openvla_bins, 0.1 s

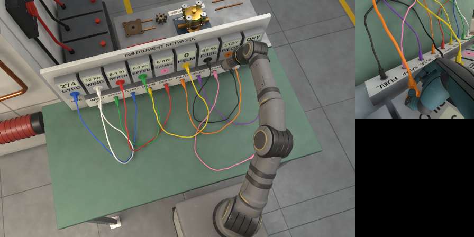R 209 -231 1164, 19 -38 90, -81 46 36, 4, tips 12 26 91, 15 47 92, 5 38 53. Base. Camera 1181, -1 -37 -93

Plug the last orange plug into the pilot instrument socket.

128 127 129 128 128 128 0 128 128 128 128 128 128 128 128 128 128 128 128
